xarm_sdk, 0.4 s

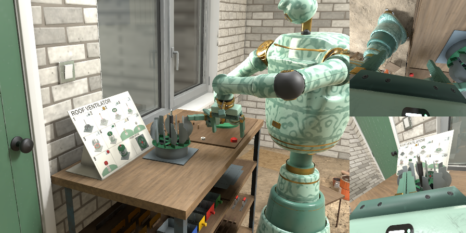R 479 -169 187, 99 -12 1, -12 -99 1, 0. L 385 14 171, -20 -17 -96, 65 -76 0, 110. Base. Camera 1010 1202 621, -30 -91 -28, -95 32 0
right.set_servo_cartesian([479.3, -169.0, 186.9, 33.2, -89.3, 140.2])
right.set_gripper_position(3)
left.set_servo_cartesian([385.3, 13.6, 170.6, -179.9, 15.2, 40.3])
left.set_gripper_position(850)
base.move(0.0, 0.0, 0.0)

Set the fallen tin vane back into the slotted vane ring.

right.set_servo_cartesian([479.5, -169.0, 179.9, 32.4, -89.3, 141.2])
right.set_gripper_position(0)
